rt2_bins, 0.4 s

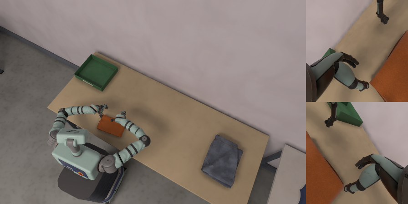R 518 -82 903, -7 -2 -100, 96 27 -7, 60, tips 13 3 105, 17 75 105, 4 75 105. L 503 108 901, -8 1 -100, -99 11 8, 56, tips 12 -5 104, 18 -73 105, 3 -73 105. Base. Camera -57 -606 2741, 41 17 -90, 41 -91 2

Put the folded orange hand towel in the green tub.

0 128 128 128 128 128 128 65 128 128 128 128 128 128 128 128 128 127 119 128 128 128 126 77 128 128 128 128 128 128 128 128 128 129 133 130
